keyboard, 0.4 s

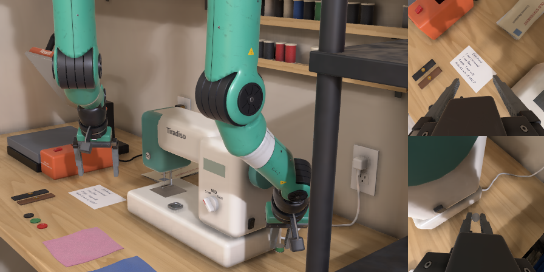R 163 550 1103, 0 80 60, 100 0 -1, 19. L -275 508 1428, -3 91 40, 100 2 3, 80. Base. Camera 598, 0 28 96, 100 0 0

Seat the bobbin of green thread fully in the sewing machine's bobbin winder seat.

R> r27 s17 k1 e1 x5
